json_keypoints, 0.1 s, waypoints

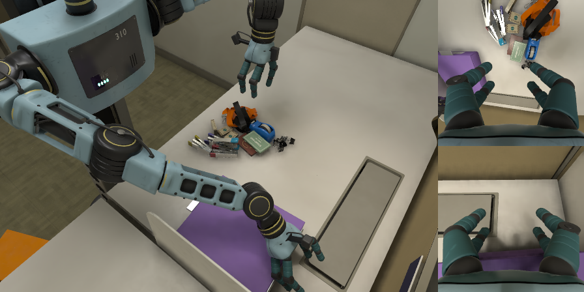R 742 -47 816, 70 -1 -71, -1 -100 0, 79, tips 19 -48 131, 19 48 131, -19 48 131, -19 -48 131. L 391 255 996, 6 -14 -99, 0 99 -14, 59, tips 18 37 131, 19 -38 131, -19 -38 131, -19 38 131. Base. Camera 736 -360 1563, -39 51 -77, 79 61 0
{"right": {"points": [657.7, -45.6, 901.2, 742.5, 3.1, 815.8, 741.3, -96.2, 815.7], "thumb": [18.6, -47.8, 130.9], "index": [18.6, 47.8, 131.0], "middle": [-18.6, 48.0, 131.1], "ring": [-18.6, -47.8, 131.0]}, "left": {"points": [383.7, 271.9, 1114.7, 390.8, 294.0, 990.5, 390.5, 215.8, 1001.7], "thumb": [18.3, 37.4, 130.7], "index": [18.6, -37.8, 131.2], "middle": [-18.6, -37.8, 131.2], "ring": [-18.6, 37.8, 131.0]}, "base": [0.0, 0.0, 0.000]}

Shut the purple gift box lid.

{"right": {"points": [655.5, -45.0, 902.1, 740.7, 3.8, 816.9, 738.7, -96.1, 816.2], "thumb": [18.6, -47.4, 130.9], "index": [18.6, 47.7, 130.9], "middle": [-18.6, 47.4, 130.8], "ring": [-18.6, -47.9, 131.4]}, "left": {"points": [383.7, 271.8, 1114.7, 390.8, 294.3, 990.5, 390.5, 215.5, 1001.7], "thumb": [18.3, 37.7, 130.7], "index": [18.6, -38.2, 131.2], "middle": [-18.6, -38.1, 131.2], "ring": [-18.6, 38.2, 131.0]}, "base": [-0.3, -0.4, 0.001]}
